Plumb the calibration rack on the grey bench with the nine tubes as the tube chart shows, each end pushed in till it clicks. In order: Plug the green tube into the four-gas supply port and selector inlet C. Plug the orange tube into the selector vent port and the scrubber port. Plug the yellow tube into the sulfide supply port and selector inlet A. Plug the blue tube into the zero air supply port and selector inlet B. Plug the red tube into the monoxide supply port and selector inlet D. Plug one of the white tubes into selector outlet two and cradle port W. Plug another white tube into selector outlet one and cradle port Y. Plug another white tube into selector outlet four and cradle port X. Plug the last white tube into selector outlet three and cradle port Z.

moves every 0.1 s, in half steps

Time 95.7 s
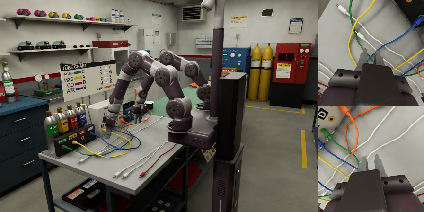C516 R464638624484596524588503547023e512527603 L423634552472596497493501600024e475523536

R643504532504544489500 L568504411491456498500
R639504534507542493500 L563506415492460500500
R639506534507540495500 L563508415490460502500
R639506534509538494500 L563508415490460502500
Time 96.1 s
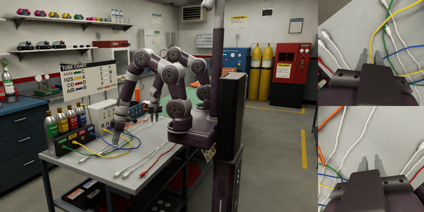C516 R489639630494595529597499523023e524522605 L435635536474595486468505594024e483521529

R639506534509538496500 L561508413490462502500
R639506536509540496500 L562510411489460504500
R639506536509540496500 L564510410489460504500
R641506536509540496500e540504505 L564510410489460504500e525504473
